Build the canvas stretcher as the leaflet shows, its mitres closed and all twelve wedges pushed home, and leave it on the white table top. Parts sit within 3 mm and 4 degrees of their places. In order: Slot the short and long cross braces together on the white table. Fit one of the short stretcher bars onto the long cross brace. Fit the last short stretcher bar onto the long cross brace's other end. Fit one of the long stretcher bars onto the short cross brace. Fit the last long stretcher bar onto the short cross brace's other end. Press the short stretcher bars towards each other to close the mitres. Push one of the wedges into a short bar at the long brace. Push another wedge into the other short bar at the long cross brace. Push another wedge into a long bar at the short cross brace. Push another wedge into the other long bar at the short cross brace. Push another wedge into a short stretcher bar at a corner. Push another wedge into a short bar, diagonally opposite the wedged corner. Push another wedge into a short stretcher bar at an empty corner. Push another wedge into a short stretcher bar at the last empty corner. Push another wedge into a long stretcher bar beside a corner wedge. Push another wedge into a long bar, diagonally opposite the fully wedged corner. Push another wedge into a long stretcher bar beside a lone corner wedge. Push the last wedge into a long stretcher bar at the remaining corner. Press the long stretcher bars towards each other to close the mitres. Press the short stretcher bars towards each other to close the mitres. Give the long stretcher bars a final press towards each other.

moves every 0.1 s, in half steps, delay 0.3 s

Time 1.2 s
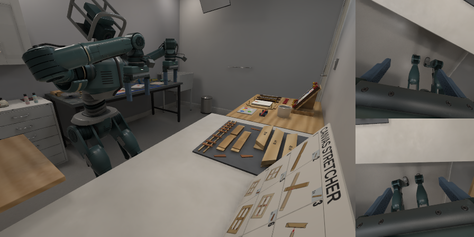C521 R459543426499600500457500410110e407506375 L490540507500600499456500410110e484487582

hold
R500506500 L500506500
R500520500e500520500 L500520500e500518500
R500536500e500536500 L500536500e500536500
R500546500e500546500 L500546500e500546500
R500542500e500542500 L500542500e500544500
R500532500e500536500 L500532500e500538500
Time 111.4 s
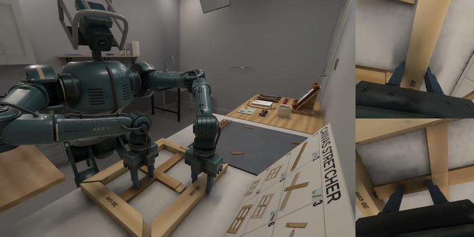C521 R470603366499600499560501580057e408535327 L519603359500600499576499435044e520526432

L485504506
L487502505501504502500
L494502507501502502500
L500502506
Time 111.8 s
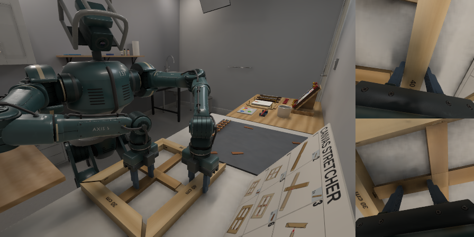C521 R470603366499600500560501580057e408535327 L516604361500600499573499432044e521525433

L504502505
L505502507
L503502507500496500500
L499502509500492500500
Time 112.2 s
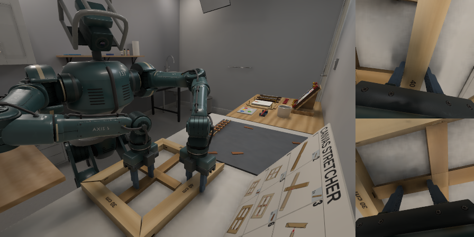C521 R470603366499600499560501580056e408535327 L515604362500600499573500431044e521525434

L497502508500490500500
L497502508500490500500
L495502504502492499500
L494502502502494499500
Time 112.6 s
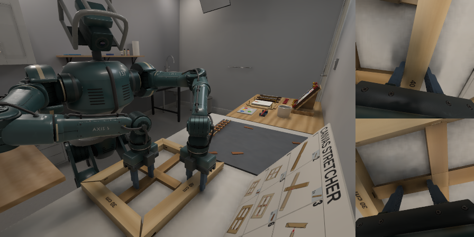C521 R470603366499600499560501580056e408535327 L515604363499600499575500434044e522525435

hold
hold
hold
L498500501500498500500
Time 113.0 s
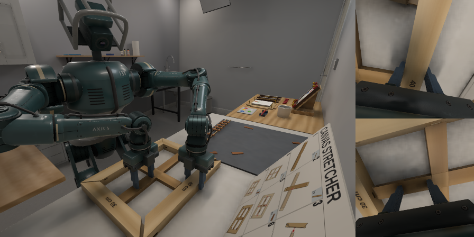C521 R470603366499600500560501580056e408535327 L514604364499600499578500437044e523524436

hold
L497500503500498500500
L496498506
R500504500 L492498507500498500500
R498500501 L490498508
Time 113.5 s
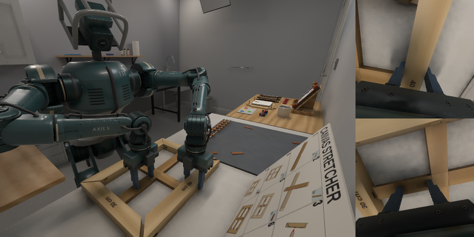C521 R470603366499600500560501580056e408535327 L513604365499600499579500438044e523524436

R494496502 L488498509
R490492506 L485498510e501488502
R483492513 L480498514
R477492519 L473498519
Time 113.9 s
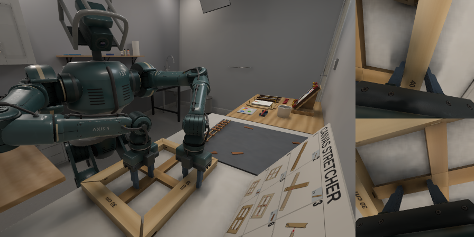C521 R470603366499600500560501580056e407535327 L511604366499600499579500439044e524523437

R476486520 L472498521
R479476517 L475498518
R486466509 L483498511
R493462505 L490500506502502499510
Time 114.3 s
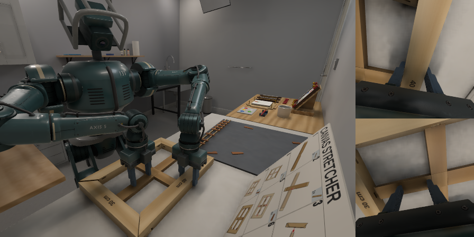C521 R467602369499600500560500580056e405534326 L507604369500600498580499439044e524521439

R496470501
R498484501 L498498501
R500494500 L500488500
L500476500
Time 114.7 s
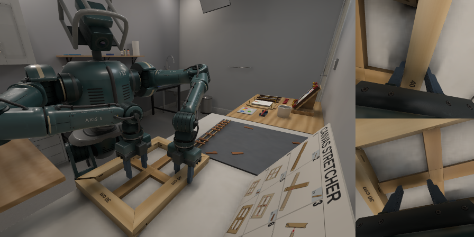C521 R464595370499600500560500580056e404531326 L504604371500600499579500439050e524521439

R502500499500502500500 L501458502
R504500494500508500497 L503450503
R511498485500522500500 L507454508e503468518
R519494476501538502500 L512466515
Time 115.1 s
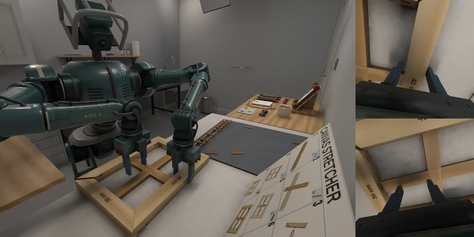C521 R464593370499600500560500580056e404530326 L504600372500600499579499439054e525518440

R525490465501554502500e504492500 L516478520
R529488459500564500500e503486503 L517486521
R531490458497566499500 L517490523
R530490461498562501500 L518492525
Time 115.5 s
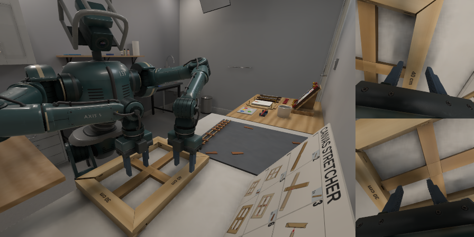C521 R467593367499600501574501567056e405530326 L506591374500600499579499439054e526513444

R524490467500548500500 L528490534
R515494477500534500500 L538494548
R506498489500518500500 L549496561
L552496568e521496571
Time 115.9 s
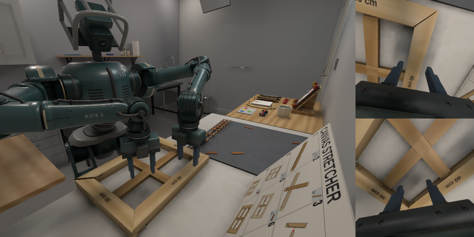C521 R473590358499600500596501527053e406528327 L510589379500600499579499439054e528512450

L544496558e515494563
L530496538e508496544
L515500518
L505500507
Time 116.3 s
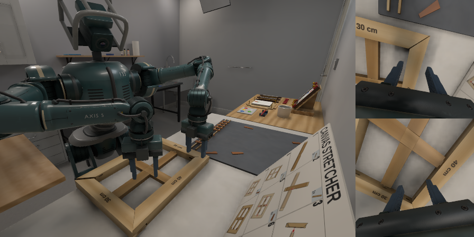C521 R474590356499600500599501516053e406528327 L521588392500600499579499439054e532512464

hold
hold
hold
B493496500
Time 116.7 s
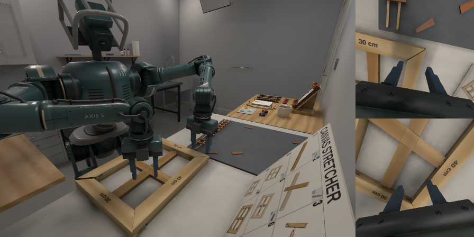C521 R474590356499600500599501516053e406528327 L522588395500600499579499439054e533512467

B480488500
R498498501 B466479500
R496498501499500498500 B457472500
B452469500
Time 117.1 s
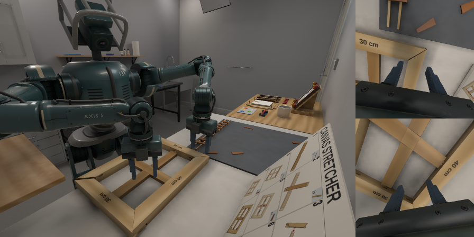C521 R471590357498600500599502516053e403528328 L520588396500600499579500439054e529512468

B453470500
B459474499
B470481499
B484490500
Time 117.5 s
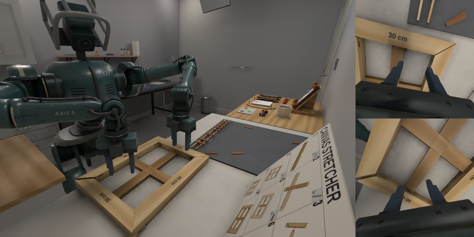C521 R449590362499600500599501516053e381528333 L497588401500600499579499439054e507512473

hold
hold
R502500499
hold
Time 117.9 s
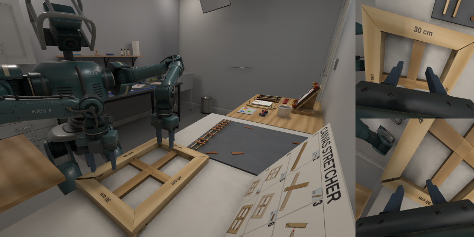C521 R439590365499600500599501516053e371528335 L487588403500600499579499439054e497512475

hold
hold
R499500487500510500500 L509502512
R501502474500522500500 L520502524
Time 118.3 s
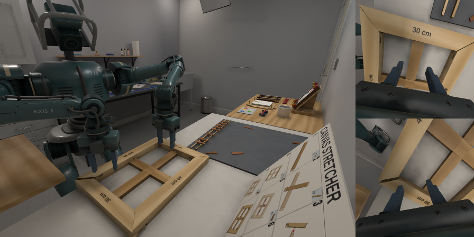C521 R440590364499600500599501516053e372528335 L488588403500600499579499439054e498512475

R503502452500540500500 L537502546
R503504435500556500500 L547504561
R502506420500566500500 L556510573
R503512419500568500500 L558516572e501514570
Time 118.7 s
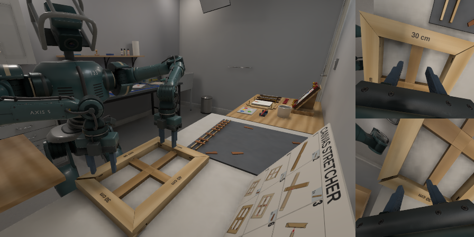C521 R440590359499600500600501501053e370529334 L492588408500600499579499439054e499513480

R504522426500560500500 L550526564e499512558
R503536441500548500500 L538534550
R501548463500532500500 L523544532
R502552482500516500500 L512546515
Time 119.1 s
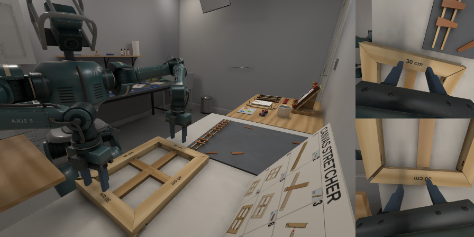C521 R441592343499600500590501456053e367531333 L503591422500600499579499439054e499515495

R500544494500506500500e505516502 L504538505
R501530497e503504501 L500526500
R500514500e500502500 L500512500
hold
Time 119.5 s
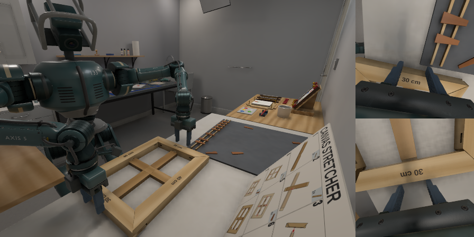C521 R441602338499600500582501443053e367535333 L506600426500600499579499439054e500519497

R500498500
hold
L499500498
R501502502 L498502494
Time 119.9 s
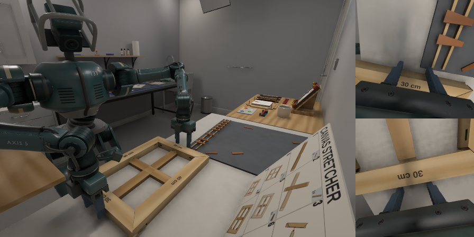C521 R441604338499600500582501443053e367535333 L506601427500600499579499439054e500520497

R501504504500502500500 L496504491500502500500
R501506504 L496506489
R500506506500502500500 L496506489500502500500
R503504507 L496504491
R505502509502502499500 L495500491
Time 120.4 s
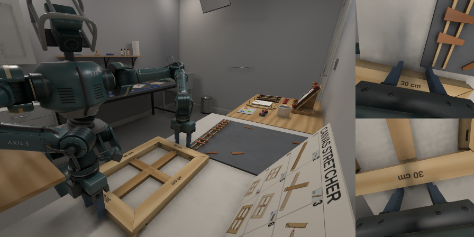C521 R441605338499600500581501442053e368536334 L506602425500600499578499438054e500520495

R507500508 L495500493
R508500510502500499500 L495500493498502501500
R508500510 L493500494
R509500512503498497500 L493500492
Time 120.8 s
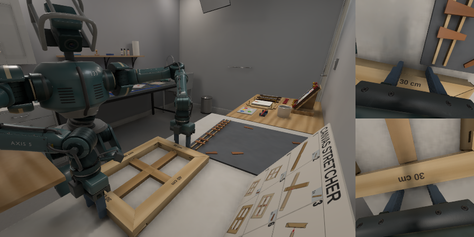C521 R441605340499600501581501441053e368536334 L505603424500600499578499438054e500521494

R507498512503498497500
hold
R509498512
hold
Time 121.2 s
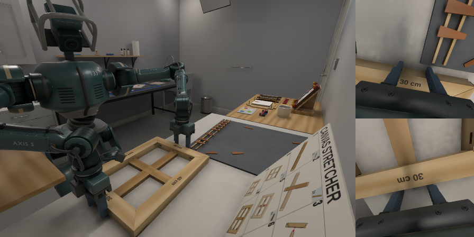C521 R442606340499600501581501441053e369536334 L505603423501600499579499438054e500521494

hold
R508498510 L493500494
R505498507 L495498498e500494500
R503494503502498499500 L498494501
R499486498 L501484502
R497468497500500500500 L503466501500504500500
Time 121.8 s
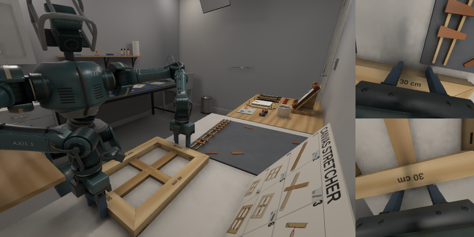C521 R442605340499600501581501441053e369536334 L505602423501600499579499438054e500520494

R497452499500504500500 L503450497502506499477
R503444514500514500500 L500450483500512500500
R513442534500526500474 L498456467500522500500
R523454560500540500500 L496470446500536500500
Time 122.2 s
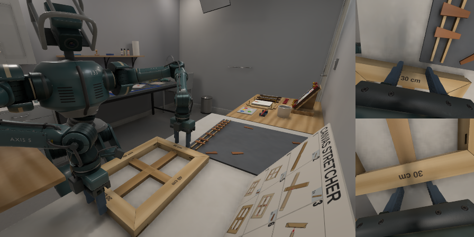C521 R441600340499600501580501440053e368533334 L505596423501600499577499436049e500518495

R530468578500554500500 L495480431500548500500e500490432
R532484590500562500500e549486522 L494490423500552500500e497492424
R532492590500564500500e552488525 L496490427500550500500e494494427
R532498589501562502500 L496492446500536500500
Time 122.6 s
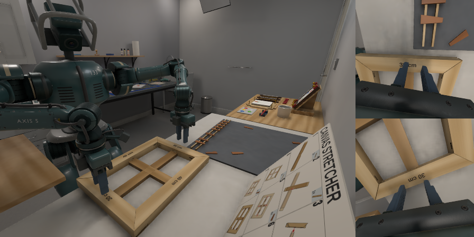C521 R446590351499600500561501421035e373529335 L505589413501600499560499420031e500515486

R531500582503558501500 L499494468500520500500
R524502564500546500500 L500498489500508500500
R516502541500530500500
R505502519500514500500 L500500500
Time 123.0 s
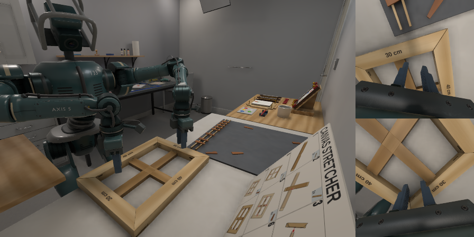C521 R452589369498600500522500402027e383528341 L504588402500600500536499407031e499515475

R502500506
hold
hold
hold
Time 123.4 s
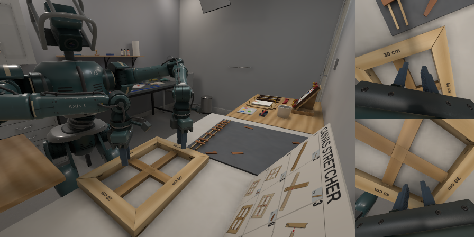C521 R454589374499600500508500400027e387528343 L504588401500600499535499406031e499515475

R500500500
hold
L502500499
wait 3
B502502501
B505506503
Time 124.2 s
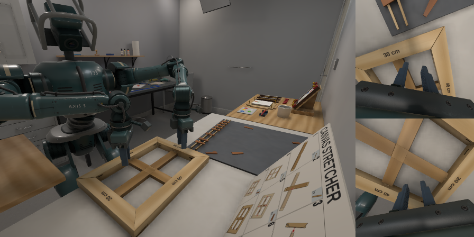C521 R454589374499600500508500400027e387528343 L504588401500600499535499406031e499515475

B509512506
B514519510
B519525514
B522530516
B525533518
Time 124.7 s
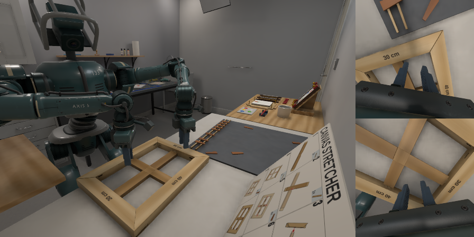C521 R459589376499600500509500400027e394528344 L509588403501600500536499407031e504515477

B527536519
B527537520
B527537520
B526535519
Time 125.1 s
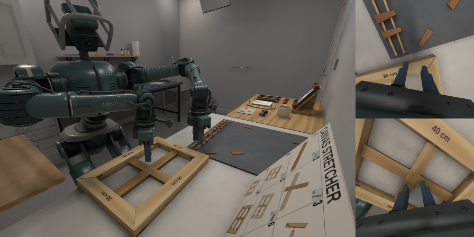C521 R479589382499600500514500401027e416528348 L527588412501600499541499409031e519515486

B525533517
B522529515
B518524514
B514518511
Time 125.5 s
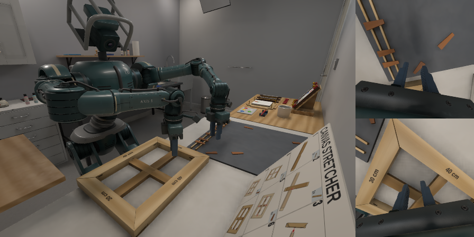C521 R501589391499600500520500402027e440528353 L548588424500600499546499411031e535515497

B509512507
B504506503
hold
hold
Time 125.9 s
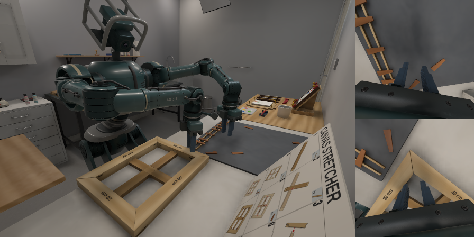C521 R515589397499600499523500403027e454528357 L561588431500600499549499413031e544515503

hold
hold
hold
R503500514500510500500 L501502487500510500500
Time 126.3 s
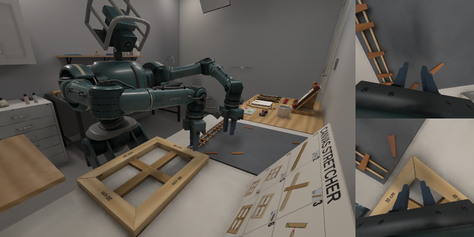C521 R516589398499600500524500403027e454528357 L561588432501600500549499413031e545515504

R506498532500520500500 L501506470500522500500
R510498558500536500500 L503512445500540500500
R515498578500550500500 L504516428500552500500
R516500592500558500500 L503524424500556500500
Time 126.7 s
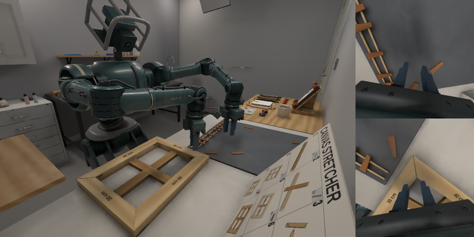C521 R517589402499600499514500401027e456528358 L562588428501600500540499408031e545515501

R518504598500562500500 L502532433500550500500
R518512598500564500500e546500570 L503538456499534498500
R517522594500560500500 L502540478499518498500
R512532577500550500500 L502530493
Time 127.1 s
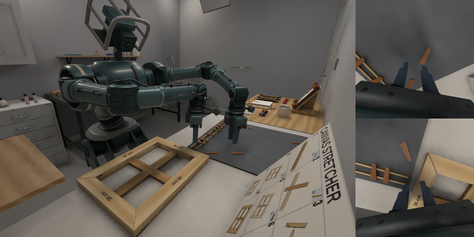C521 R520589419499600499478499402027e465529369 L562593415500600500507500400031e543521486

R509540557502536499500 L501518497
R507536529502520499500
R504526511500508500500
R501512502 L500500500
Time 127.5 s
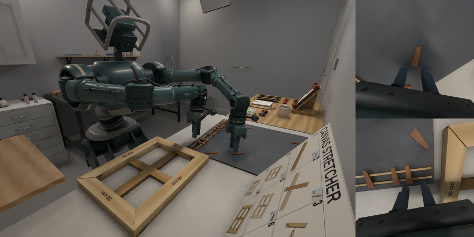C521 R523595435498600499445498416027e472532382 L563599412501600500499500400031e543525482

Le499490496
hold
hold
R502506499 L498506501
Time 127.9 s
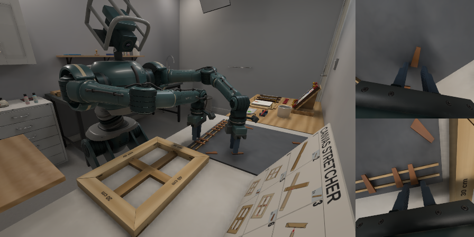C521 R523599436498600499442498418027e472534383 L563599412501600500500500400031e543524482

R504514499 L498514501
R504520499501502497500 L498520501
R502520499 L500522500
R499514498 L500516500
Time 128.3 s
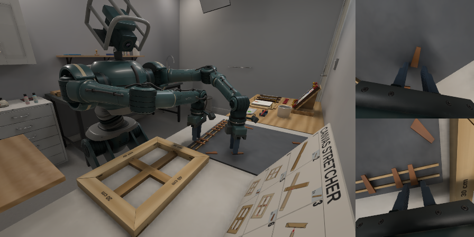C521 R524600436498600499442498418027e472534384 L562601412501600499500499400031e543524482

R500508500 L500508500
hold
L500504500501500502500
R500504500500500500472 L500504500501500502470
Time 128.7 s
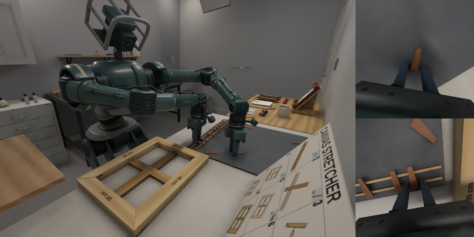C521 R524602436500600499442499419027e472536383 L562603412501600499500499400031e543526481

hold
hold
hold
hold
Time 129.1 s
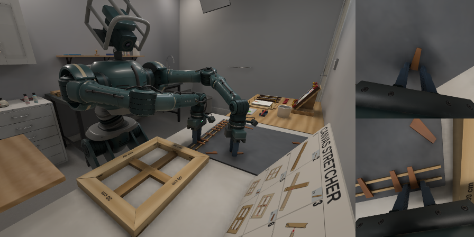C521 R524602436499600499441499419019e472536383 L562604412500600499500499400019e543526481

hold
R501492502 L501492502
R500478500501498502500 L501480502
R493458494500492500500 L500458500
R486448486502482499500 L498446501
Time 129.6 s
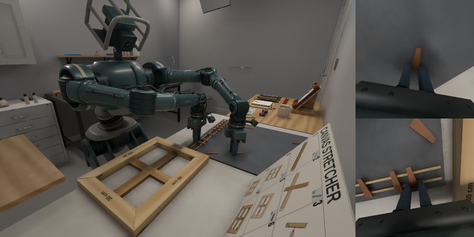C521 R524601436500600499442499419017e472536383 L563603412500600500500500400018e543526481

R473448474501464497500e480468454 L500452500
R459460460501450497500e469470441 L500468500
R450472453503440497500 L500486500
R446482448503434497500
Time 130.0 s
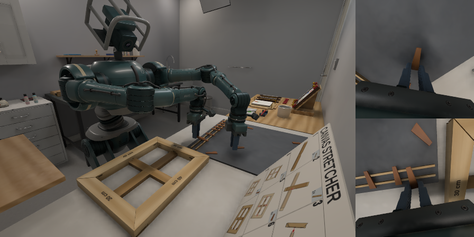C521 R521593433500600500453500412017e470531378 L562594412500600499500499400018e543522483

R445492446500430496500
R445498446500430496500 L500500500
R446502448500432496500 L491496504498504501500
R446502448500432496500 L475490507496508501500
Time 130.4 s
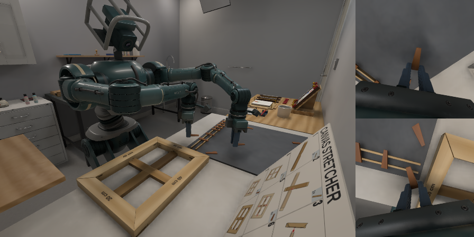C521 R510588423503600503498503400017e461528363 L562592412500600500500500400018e543521483

R446504448500430494500 L451480512493516505500
R446510448499432492500e431500449 L426476520490524508500e507480547
R448522449499436492500e433504453 L407480525488530509500
R453532456500442494500e436512462 L397488529486534508500
